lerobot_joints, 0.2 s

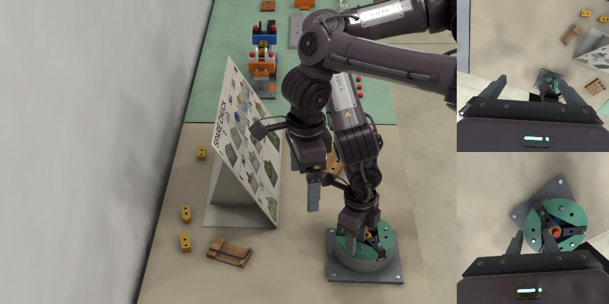R joints 80 13 -113 101 -67 -14 42, 357 -11 87, 0 0 -100, -71 -71 0, 41. L joints 124 19 -116 92 -75 31 159, 506 82 367, 0 0 -100, 0 -100 0, 110. Torso joints 890. Base. Camera 757 979 1161, -10 -79 -61, -98 16 -5
{"right_j1.pos": 80.3, "right_j2.pos": 12.9, "right_j3.pos": -112.7, "right_j4.pos": 100.5, "right_j5.pos": -67.3, "right_j6.pos": -14.2, "right_j7.pos": 41.8, "right_grip.pos": 37, "left_j1.pos": 123.7, "left_j2.pos": 19.1, "left_j3.pos": -115.9, "left_j4.pos": 91.8, "left_j5.pos": -75.4, "left_j6.pos": 31.1, "left_j7.pos": 159.3, "left_grip.pos": 100, "t1.pos": 889.6, "forward.pos": 0.0, "left.pos": 0.0, "turn_left.pos": 0.0}

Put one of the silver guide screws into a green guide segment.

{"right_j1.pos": 82.3, "right_j2.pos": 14.3, "right_j3.pos": -111.1, "right_j4.pos": 103.5, "right_j5.pos": -69.3, "right_j6.pos": -12.9, "right_j7.pos": 42.4, "right_grip.pos": 37, "left_j1.pos": 123.7, "left_j2.pos": 19.1, "left_j3.pos": -115.9, "left_j4.pos": 91.7, "left_j5.pos": -75.5, "left_j6.pos": 31.1, "left_j7.pos": 159.3, "left_grip.pos": 100, "t1.pos": 889.6, "forward.pos": -0.2, "left.pos": 0.0, "turn_left.pos": 0.0}
